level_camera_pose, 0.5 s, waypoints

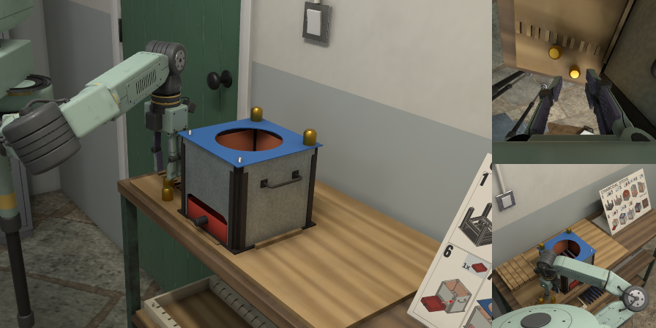R -158 508 1171, 0 100 0, 79 0 -62, 41. Base. Camera 600, 1 39 92, 100 -4 0
R460627543500600500579500438041 B500500500

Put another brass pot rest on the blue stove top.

R460641543
